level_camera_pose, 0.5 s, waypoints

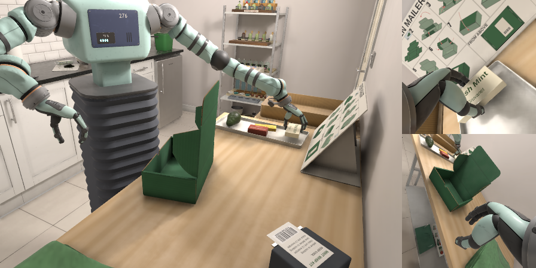R -334 323 668, 6 100 0, 100 -6 5, 40, tips 13 13 104, 18 65 105, 4 66 105. L 423 479 1143, 5 100 -2, -91 5 42, 53, tips 13 -7 104, 17 -72 105, 3 -72 105. Base. Camera 528, 1 41 91, 100 -2 0
R416581417506600500600494505040t500500500i500500500m500500500 L606620536505600498409505542053t500500500i500500500m500500500 B500500500

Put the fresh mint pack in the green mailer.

R417581417506600500600494505040i500499500 L603608535505600498409505542038t501488500i500508500m500505499
